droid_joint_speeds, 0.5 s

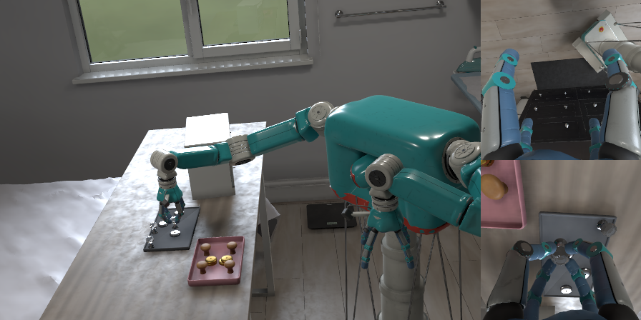R joints 50 52 -19 62 55 -104 84, 562 -512 105, 0 -1 -100, 15 -99 1, 22, tips 0 -18 122, 16 0 122, 0 18 122, -18 0 122. L joints 67 68 -40 127 -79 108 -16, 376 253 248, -1 2 -100, 0 -100 -2, 126, tips 0 73 123, 73 0 123, 0 -73 123, -73 0 123. Torso joints 491. Base. Camera 1284 1073 1065, -49 -77 -41, -81 58 -11

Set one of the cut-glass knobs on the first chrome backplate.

[-0.41, 0.51, 0.42, 0.74, 0.26, 0.03, -0.23, 0.94, 0.000, 0.000, 0.000, 0.000, 0.000, 0.000, 0.000, 0.000, 0.000, 0.000, 0.000, 0.000, 0.00, 0.00, 0.00, 0.00, 0.00, 0.00, 0.00, 0.00, 0.000, 0.000, 0.000, 0.000, 0.000, 0.000, 0.000, 0.000, 0.000, 0.000, 0.000, 0.000, 0.000, 0.000, 0.000, 0.000]
